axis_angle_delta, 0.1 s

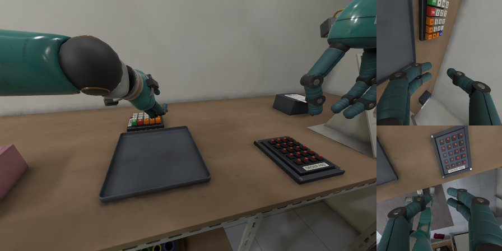R 424 -240 192, 1 -1 -100, 0 -100 1, 30, tips 0 -24 146, 12 23 147, -12 23 147. L 609 89 145, 87 -17 -46, 49 28 82, 29, tips 0 24 145, 12 -23 147, -12 -23 147. Base. Head 0 28. Camera 199 0 275, 88 0 -47, 0 -100 0

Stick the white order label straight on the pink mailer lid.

right position: 0.0 0.1 0.0; rotation: -0.87 0.50 -0.01 0.1; gripper: 3.0; thumb: 0.0 0.0 0.0; index: 0.0 0.0 0.0; middle: 0.0 0.0 0.0
left position: 0.0 0.1 0.0; rotation: -0.74 0.46 -0.49 0.1; gripper: 3.0; thumb: 0.0 0.0 0.0; index: 0.0 0.0 0.0; middle: 0.0 0.0 0.0
base: 0.1 -0.2 -0.1
head: 0.1 0.0
